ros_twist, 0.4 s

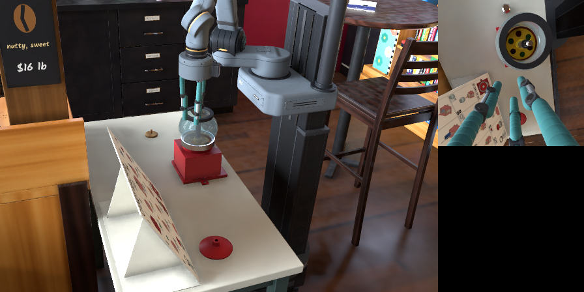R 406 173 256, 1 1 -100, -86 -50 -1, 38. Camera 845 1410 920, -34 -79 -50, -93 36 6

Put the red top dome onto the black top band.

twist: {linear: {x: 0.023, y: 0.222, z: -0.106}, angular: {x: 0.00, y: 0.00, z: 0.00}}
gripper: {position: 0.038}
